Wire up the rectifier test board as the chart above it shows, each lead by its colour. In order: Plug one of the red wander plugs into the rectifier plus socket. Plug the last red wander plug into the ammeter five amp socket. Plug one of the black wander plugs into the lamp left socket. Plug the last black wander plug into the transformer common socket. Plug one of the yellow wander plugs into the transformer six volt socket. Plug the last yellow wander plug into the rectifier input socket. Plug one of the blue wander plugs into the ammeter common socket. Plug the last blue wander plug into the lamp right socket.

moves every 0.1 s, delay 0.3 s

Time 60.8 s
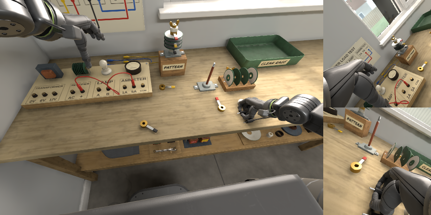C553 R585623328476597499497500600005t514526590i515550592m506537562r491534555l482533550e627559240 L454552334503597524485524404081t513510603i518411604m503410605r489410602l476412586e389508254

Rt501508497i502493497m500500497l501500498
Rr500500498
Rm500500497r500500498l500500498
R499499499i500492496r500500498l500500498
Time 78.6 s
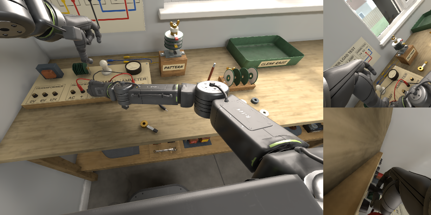C553 R428610357462538584408491463011t514523591i514556591m505536560r492534552l482533549e537580312 L455552334504597524485524404034t513493595i513430594m505464563r491466556l482467550e390508254

R503498497t499502500r500500502 Lt501495499i501505500
R505495492 Lt500499500i500504500
R514485486 Li500504500
R527470480500501500500r500500501 Lt500499500
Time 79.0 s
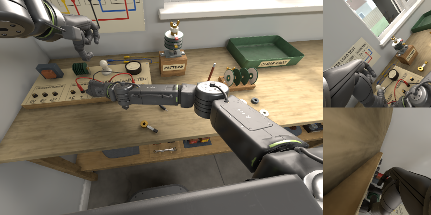C553 R428610357462538584408491463015t515520590i514558591m505537562r492534554l482533550e537580313 L455552333504597524485525404019t514482590i514438591m505464563r491466556l482467550e390508254

R541459480500502499500m500500499 Lt500498500i500501500
R552454485500503499500 Lt500495498i501506498m500500499r500500499l500500499
R558454492500504498500e554460510 Lt500499500i500501500m501500500l501500500
R562456498500504498500 Lt500496499i500503499
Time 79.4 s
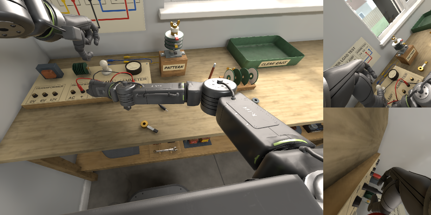C553 R435603351463538585407491463014t514521591i514558591m505537563r492534555l482533550e546577315 L455552333504597524485525404016t514481590i514442591m505464563r491466556l482467550e390508254

R563457501500505498500 Lt500500501i499497501
R564459503500505498500 Lm499500500
R565460505500505498500 Lm499500500
R565461507499505498500 Li500499500
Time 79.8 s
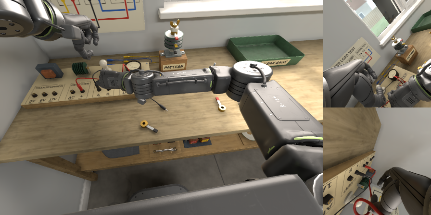C553 R454588350467539586406493468014t514521591i514558591m505537562r492534556l482533550e565563317 L455552333504597524485525404011t514478590i515445591m506464562r491466555l482467550e390508254

R566461508499505498500
R566461509500505498500
R566462510500505498500e552462467 L511506502499501500500
R565463510500505498500e548462463 L529517506498503499500
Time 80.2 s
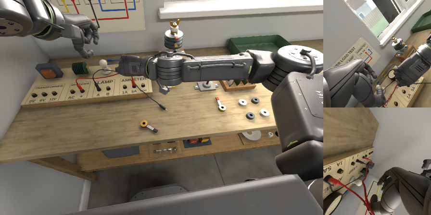C553 R476575352473540588404495473014t514521591i514558591m505537562r492534556l482533550e583552312 L455552333504597524485525404013t514479591i514442591m505464562r491466555l482467550e389508254

R566463511500505498500e545465459 L544530510495508496500
R566464512499505498500 L551540512491513493500
R566464513499505499500 L550547512489517491500
R565464513500505499500 L546551511488519490500
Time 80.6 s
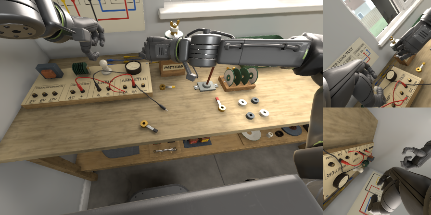C553 R497563356479540589402497478014t514521591i514558591m505537562r492534556l482533550e600540301 L462556335506597522482522404013t514479591i514442591m505464562r491466555l482467550e394507260

R565464513500505498500 L542555509487520490500e517530544
R565464513500505498500 L539558508487520489500e517535542
R561467512500504498500 L536560507487520489500
R552472510500503499500 L533563507487520489500
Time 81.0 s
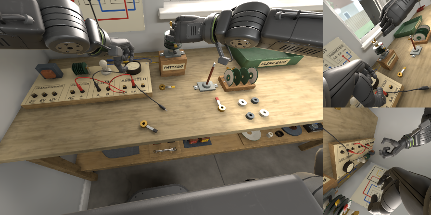C553 R519552360484541590401499483014t514521591i514558591m505537562r492534556l482533550e611533286 L478573339518598506464512407013t514479591i514442591m505464562r491466555l482467550e400514275

R536480507 L530565506487520489500
R520489504 L526567504487520489500
L520563502489516491500
L513554499493511493500e511558514
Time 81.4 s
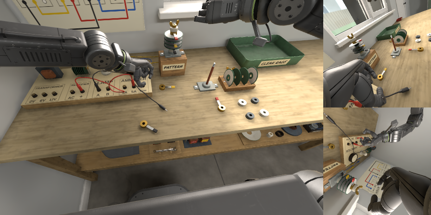C553 R537542364488541590401500487014t514521591i514558591m505537562r492534556l482533550e617535277 L489593341527595485445502417013t514479591i514442591m505464562r491466555l482467550e405530288

L507539498497506496500
L504522497
L501509498
hold
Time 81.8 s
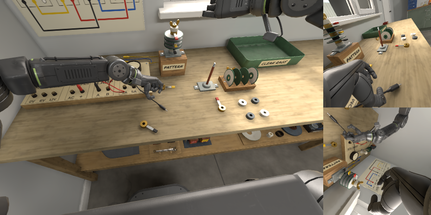C553 R539541364489541590401500487014t514521591i514558591m505537562r492534556l482533550e618536276 L495612341532590470433499426013t514479591i514442591m505464562r491466555l482467550e408550294

hold
hold
hold
hold
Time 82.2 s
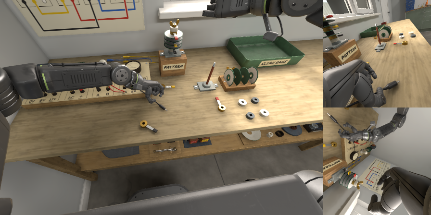C553 R539541364489541590401500487014t514521591i514558591m505537562r492534556l482533550e618536276 L496614341532590470432500426013t514479591i514442591m505464562r491466555l482467550e409552294

R498499498
R497499498 L498499499
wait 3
R499499498
hold
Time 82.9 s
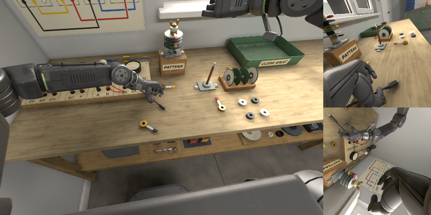C553 R539541364489541590401500487014t514521591i514558591m505537562r492534556l482533550e617536277 L495614341532590470432500426013t514479591i514442591m505464562r491466555l482467550e409552294

hold
L503503494503496503500
L507508488506492508500e515466506
L511512482508488511500e525457509
L512513479509488512500
L510512484507490509500e516488506
L506511491e508502504
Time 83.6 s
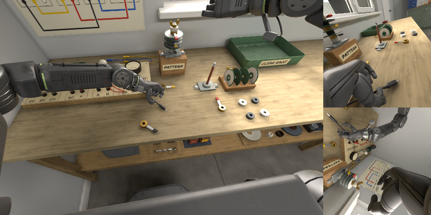C553 R539541364489541590401500487014t514521591i514558591m505537562r492534556l482533550e618536276 L497616339529593475436499423013t514479591i514442591m505464562r491466555l482467550e412544295

L502508497e505505503
Le501503501
L500501499501500500500
hold
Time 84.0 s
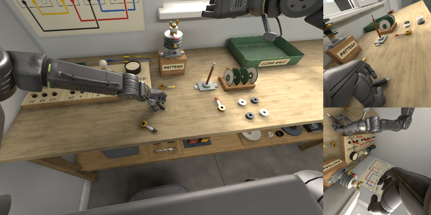C553 R539541364489541590401500487014t514521591i514558591m505537562r492534556l482533550e617536277 L499620335521596485445499417013t514479591i514442591m505464562r491466555l482467550e416542297

hold
hold
Lt501496500i501504500
Lt501495500
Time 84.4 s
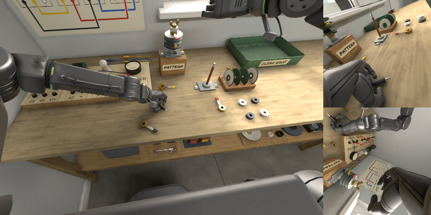C553 R539541364489541590401500487014t514521591i514558591m505537562r492534556l482533550e617536277 L500621335521597486445500416013t514479591i514442591m505464562r491466555l482467550e416542297

Li500505500
Li500505500
Li500505500
Lt500499500i501505500
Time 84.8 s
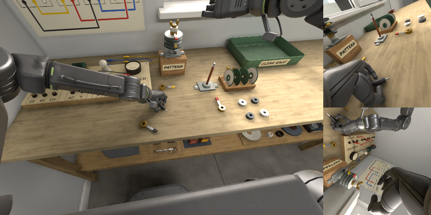C553 R539541364489541590401500487014t514521591i514558591m505537562r492534556l482533550e617536277 L500621335521597486445500416007t515474591i515446591m505464562r491466555l482467550e416542297

Lt500498500i501505500
Lt500497500i500501500
Lt501496497i501505497m500500499l500500499
Lt501488493i502512492m500500498r500500498l500500498
